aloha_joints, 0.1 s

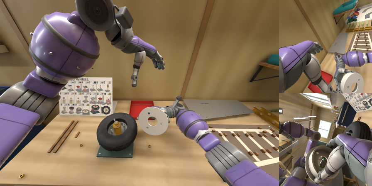R joints 68 18 -39 50 142 -108 16, 435 -53 1073, -88 30 37, 30 95 -6, 96, tips 14 -9 124, 21 102 125, 4 101 125, -12 97 122. L joints 104 23 -43 105 76 -91 32, 472 -29 1243, -2 -22 -97, -72 68 -14, 96, tips 14 26 114, 21 -121 114, 4 -122 116, -13 -122 112. Torso joints 465. Base. Head 1 33. Camera 160 2 1373, 84 2 -54, 2 -100 0
[1.820, 0.396, -0.759, 1.825, 1.325, -1.582, 0.561, 1.00, 0.014, 0.026, 0.114, 0.021, -0.121, 0.114, 0.004, -0.122, 0.116, -0.013, -0.122, 0.112, 1.194, 0.306, -0.675, 0.879, 2.483, -1.879, 0.281, 1.00, 0.014, -0.009, 0.124, 0.021, 0.102, 0.125, 0.004, 0.101, 0.125, -0.012, 0.097, 0.122, 0.465, 0.000, 0.000, 0.000, 0.020, 0.573]

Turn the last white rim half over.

[1.820, 0.396, -0.759, 1.826, 1.325, -1.582, 0.561, 1.00, 0.015, 0.028, 0.114, 0.021, -0.121, 0.114, 0.004, -0.122, 0.116, -0.013, -0.122, 0.112, 1.140, 0.317, -0.645, 0.946, 2.567, -1.804, 0.438, 0.84, 0.015, 0.024, 0.127, 0.020, 0.085, 0.128, 0.004, 0.086, 0.125, -0.012, 0.091, 0.123, 0.465, 0.000, 0.000, 0.000, 0.022, 0.570]
